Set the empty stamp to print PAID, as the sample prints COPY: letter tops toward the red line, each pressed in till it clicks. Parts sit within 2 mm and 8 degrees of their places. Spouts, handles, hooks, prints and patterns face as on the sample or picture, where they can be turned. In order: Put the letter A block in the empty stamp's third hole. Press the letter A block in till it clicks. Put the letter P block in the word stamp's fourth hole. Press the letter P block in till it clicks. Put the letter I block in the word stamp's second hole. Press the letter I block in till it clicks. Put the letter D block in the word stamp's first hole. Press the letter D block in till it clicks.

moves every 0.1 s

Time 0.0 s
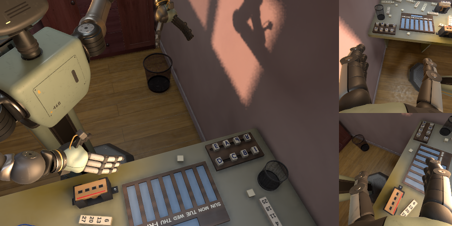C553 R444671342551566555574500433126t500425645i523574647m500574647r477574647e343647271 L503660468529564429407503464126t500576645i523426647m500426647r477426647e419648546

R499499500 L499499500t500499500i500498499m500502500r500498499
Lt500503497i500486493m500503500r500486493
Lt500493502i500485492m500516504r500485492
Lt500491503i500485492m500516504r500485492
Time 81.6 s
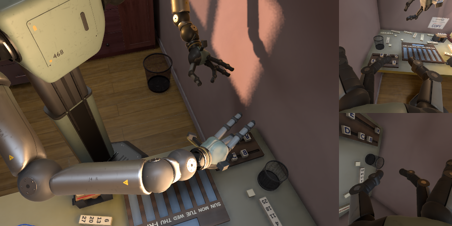C553 R550665342573548548533413538036t500462645i523603628m500516647r477603628e422640306 L537674422529532410405500470038t500539645i523397628m500483647r477397628e502587526

R508533510525522518500
R507535511525522518500
R505535511526522518500
R503536512526523518500
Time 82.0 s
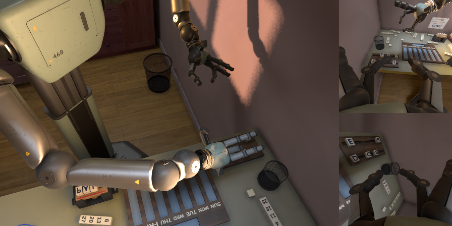C553 R554681347574551543561421489036t500462645i523603628m500516647r477603628e425649316 L537674422529532410405500470038t500539645i523397628m500483647r477397628e502587526

R500537513525524518500
R498537513525524518500e501518525
R496537513526524517500
R495536513525525516500
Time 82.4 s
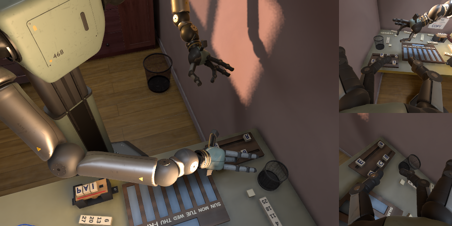C553 R554697352574556538566454440036t500462645i523603628m500516647r477603628e425658328 L537674422529532410405500470038t500539645i523397628m500483647r477397628e502587526

R492538514525525516500
R490538514524524514500
R491539511518520511500
R494538508512514508500
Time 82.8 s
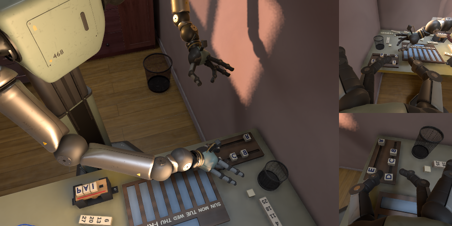C553 R552714357574559532545492411036t500462645i523603628m500516647r477603628e422666340 L537674422529532410405500470038t500539645i523397628m500483647r477397628e502587526

R497529504506507504500
R499517500
R499507499
hold
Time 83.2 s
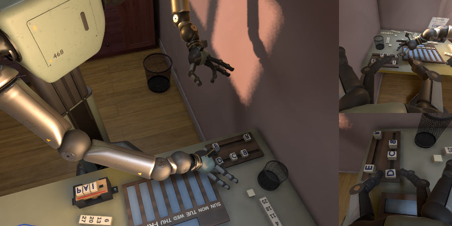C553 R552724358573560531540499408036t500462645i523603628m500516647r477603628e423666343 L537674422529532410405500470038t500539645i523397628m500483647r477397628e502587526

hold
hold
hold
hold
L498499498
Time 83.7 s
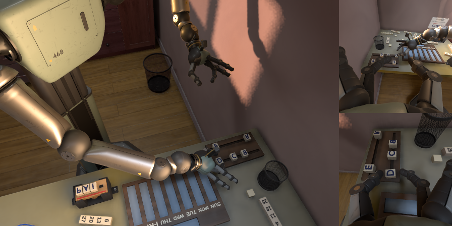C553 R551724358573560531540499408036t500462645i523603628m500516647r477603628e423666343 L537674422529532410405500470038t500539645i523397628m500483647r477397628e502587526

L497499498
hold
hold
hold
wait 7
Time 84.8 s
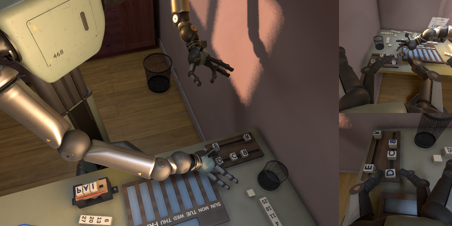C553 R551724358573560531540498408036t500462645i523603628m500516647r477603628e423666343 L537674421529532410405500470038t500539645i523397628m500483647r477397628e502587526

R500501502
R501504504
R503508506500499499500
R504511508
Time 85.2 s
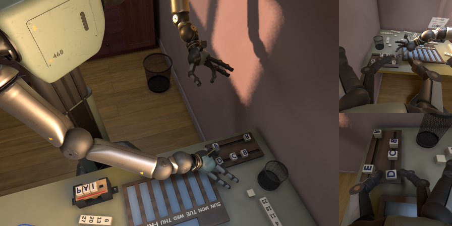C553 R553727360574560532541498409036t500462645i523603628m500516647r477603628e425665344 L537674421529532410405500470038t500539645i523397628m500483647r477397628e502587526

R502511506
R500509502
R499507501
R498505501
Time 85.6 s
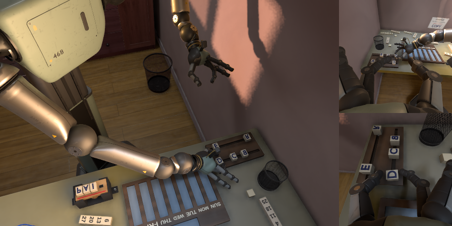C553 R554731362574560532541498409036t500462645i523603628m500516647r477603628e428663346 L537674421529532410405500470038t500539645i523397628m500483647r477397628e502587526

hold
R498500499
hold
hold
Rt500505500m500492500
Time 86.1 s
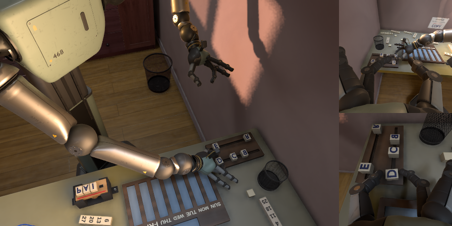C553 R554732361574560532541498409036t500462645i523603628m500516647r477603628e428663346 L537674421529532410405500470038t500539645i523397628m500483647r477397628e502587526

Rm500490498
hold
Rm500492498
Rt500504500m500490497
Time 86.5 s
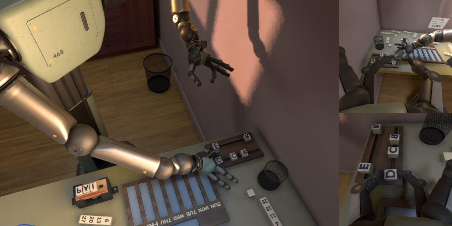C553 R554732361574560532541498409026t500465645i523603628m500509647r477603628e428663346 L537674421529532410405500470038t500539645i523397628m500483647r477397628e502587526

Rt500505500m500488496
Rt500507500m500486494
Rt500510499
Rt500512498
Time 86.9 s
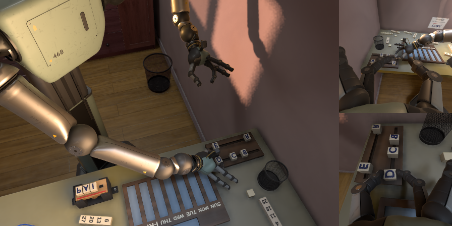C553 R554731361574560532541498409024t500465646i523603628m500507646r477603628e428663346 L537674421529532410405500470038t500539645i523397628m500483647r477397628e502587526

Rt500514497m500488494
hold
hold
R499492500
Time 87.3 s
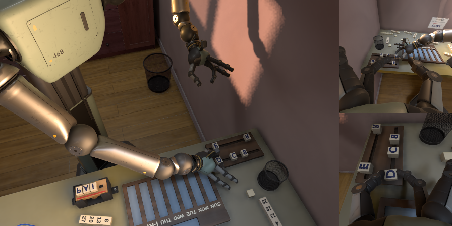C553 R554732361574560532541498409024t500467645i523603628m500509647r477603628e428663346 L537674421529532410405500470038t500539645i523397628m500483647r477397628e502587526

R499484500
R498472500
R495463500e487506492
R486459497501501500500e480510490 L498499500
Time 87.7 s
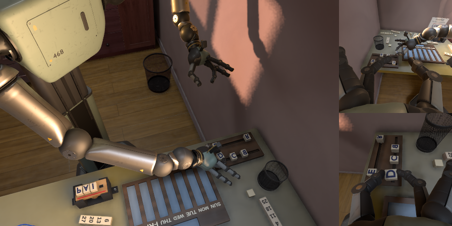C553 R553721361574560531541498409024t500467645i523603628m500509647r477603628e424666344 L537674421529531409405500470038t500539645i523397628m500483647r477397628e502587526

R476461494501501500500
R467467491500502500500
R460474489
R455482488500502499500
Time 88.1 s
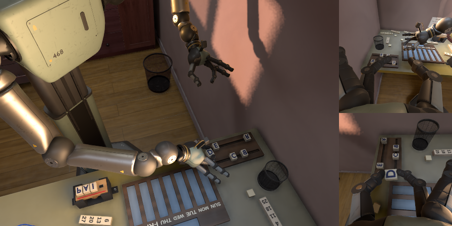C553 R537706357574560529538498407024t500467645i523603628m500509647r477603628e409673341 L537674421529531409405500470038t500539645i523397628m500483647r477397628e502588526

R453488488
R452493488501501500500
R451495487500502500500e458508492
R452498487
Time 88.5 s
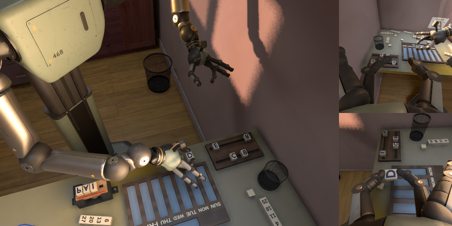C553 R519703352575560527535498406024t500467645i523603628m500509647r477603628e390678339 L537674421529531409405500470038t500539645i523397628m500483647r477397628e502588526

R452499487500501500500
R451499487501502500500
R452499488
R451500487500502500500
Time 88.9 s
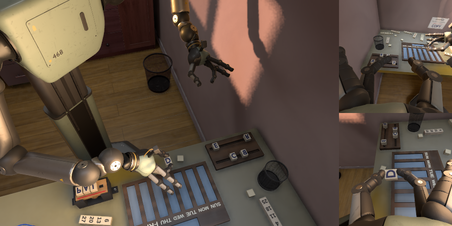C553 R496703346576560525532498405024t500467645i523603628m500509647r477603628e370679337 L537674421529531409405500470038t500539645i523397628m500483647r477397628e502588526

R452500487
R452500487500502500500
R453499487500502499500
R451499487500502499500
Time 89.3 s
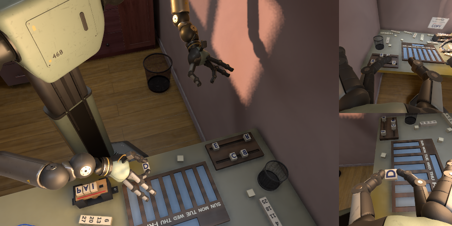C553 R475703340577560522529498404024t500467645i523603628m500509647r477603628e349674337 L537674421529532409405500470038t500539645i523397628m500483647r477397628e502588526

R451499487
R452500487500502500500
R452501487
R450501487500502500500
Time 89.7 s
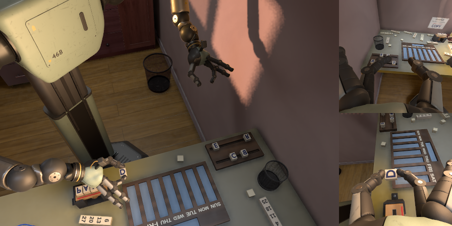C553 R457704335578560520527498404024t500467645i523603628m500509647r477603628e328665339 L537674421529531409405500470038t500539645i523397628m500483647r477397628e502588526

R450501487
R454503488500502500500
R461504490
R471505492
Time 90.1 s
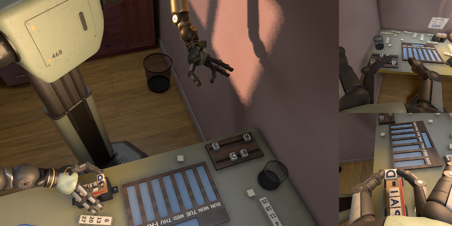C553 R436705330578560518525498403024t500467645i523603628m500509647r477603628e312652344 L536674421529531409405500470038t500539645i523397628m500483647r477397628e502588526

R480506495
R489505497
R496503499
R498502500
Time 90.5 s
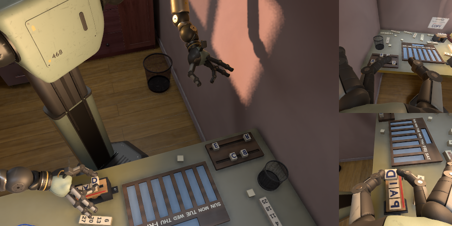C553 R432707329578560518525498403024t500467645i523603628m500509647r477603628e309649346 L537674421529532410405500470038t500539645i523397628m500483647r477397628e502588526

hold
R499500500
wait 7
R500499500
hold
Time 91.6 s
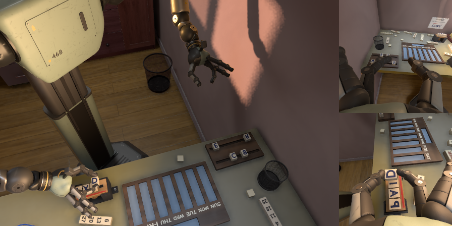C553 R432708329578560518525498403024t500467645i523603628m500509647r477603628e309649346 L536674421529532410405500470038t500539645i523397628m500483647r477397628e502588526

hold
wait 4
R500502500501499500500
R502506500502498500500
R504509500503498501500
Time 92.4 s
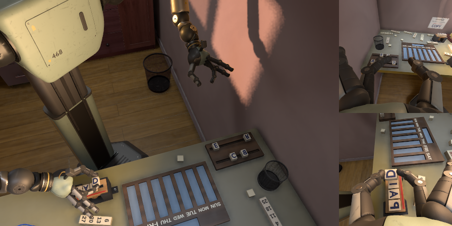C553 R433708329578560520526499403024t500467645i523603628m500509647r477603628e310650344 L536674421529532410405500470038t500539645i523397628m500483647r477397628e502588526

R505512501504498501500
R503513500
R500513501501499500500
R499509501
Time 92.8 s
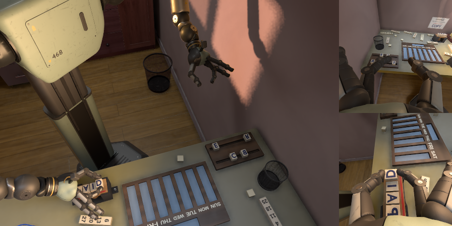C553 R435714329577559524528503404024t500467645i523603628m500509647r477603628e313653342 L537674421529532410405500470038t500539645i523397628m500483647r477397628e502588526

R499506500
R499505500
R499504500
R498504500
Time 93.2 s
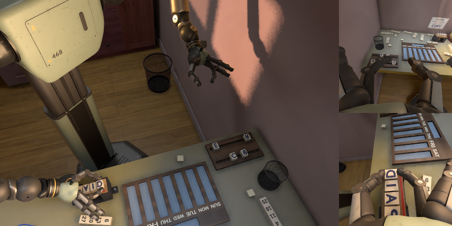C553 R435717329577559524528503404024t500467645i523603628m500509647r477603628e314654342 L537674421529532410405500470038t500539645i523397628m500483647r477397628e502588526

R499503501
R499502501
hold
hold
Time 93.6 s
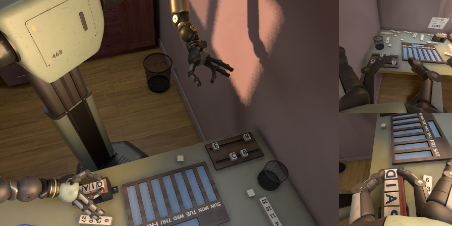C553 R435718329577559524528503404024t500467645i523603628m500509647r477603628e314654343 L537674421529532410405500470038t500539645i523397628m500483647r477397628e502588526

Rt500489500m500507499
Rt500483499
Rt500480498
Rt500491500m500506501
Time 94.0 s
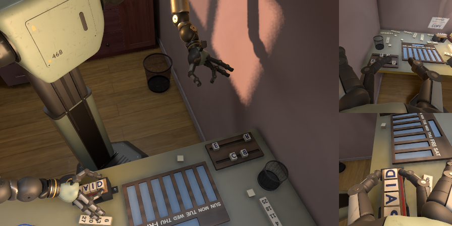C553 R435718329577560524528503404042t500455645i523603628m500515646r477603628e314654343 L537674421529532410405500470038t500539645i523397628m500483647r477397628e502588526

Rt500503500m500502501
Rt500508501
Rt500508500m500499500
hold
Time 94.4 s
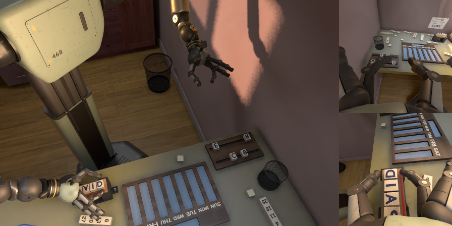C553 R435718329577560524528503404042t500457645i523603628m500517647r477603628e314654343 L537674421529532410405500470038t500539645i523397628m500483647r477397628e502588526

Rt500503500
hold
hold
R499494500
R499489499
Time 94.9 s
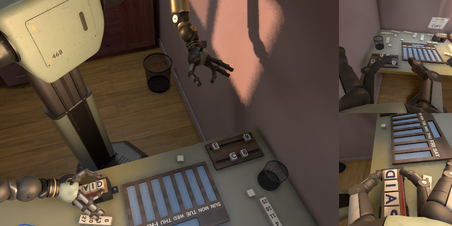C553 R435716329577560524528503404038t500460645i523603628m500516647r477603628e314654342 L537674421529532410405500470038t500539645i523397628m500483647r477397628e502588526

R501488494
R504489489
R505496488
R503504490
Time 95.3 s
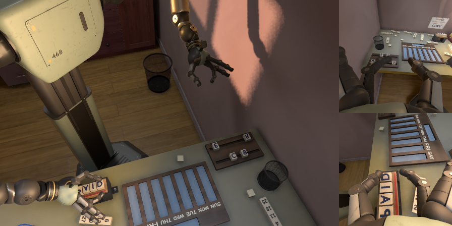C553 R437714325576560524528503404038t500460645i523603628m500516647r477603628e315654339 L537674421529532410405500470038t500539645i523397628m500483647r477397628e502588526

R501508494
R499509497
R497511498t500502500
R496514499t500504500
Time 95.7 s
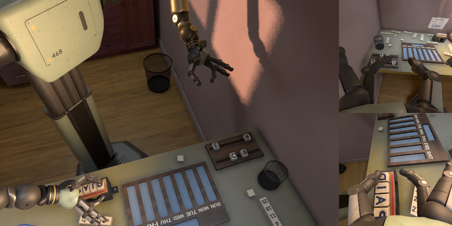C553 R437715323577558526528504404040t500458645i523603628m500516647r477603628e317654338 L536674422529531409405500470038t500539645i523397628m500483647r477397628e502588526

R495517499t500506501
R495519498497500502500t500508501
R495519498t500509502
R495519499t500511502
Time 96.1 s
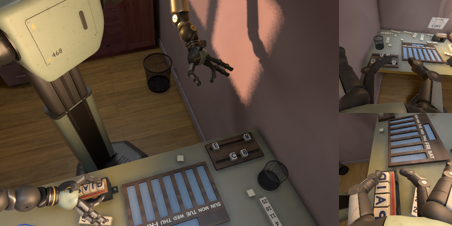C553 R437716323578557527528507404039t500459645i523603628m500516647r477603628e317655337 L536674422529531409405500470038t500539645i523397628m500483647r477397628e502588526

Rt500513501
Rt500513501
Rt500513499
hold
R497518498t500511498
